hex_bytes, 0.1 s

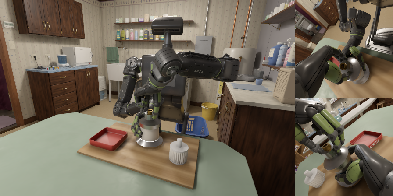R 17 303 540, 32 41 -85, -94 0 -35, 63, tips 16 9 124, 24 86 126, 7 88 125, -10 43 56, -22 42 51. L 15 228 540, 2 100 -1, 56 -2 -83, 34, tips 14 -21 124, 24 -70 125, 7 -70 125, -10 -40 59, -21 -39 54. Base. Camera 355, 1 29 96, 100 -2 0

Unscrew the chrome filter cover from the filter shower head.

8008008008008008008098008008008008008008008008008008008008008008007FC8028067FD7FF578CC78008008008008008008008008008008008007FC7F37F0800800800
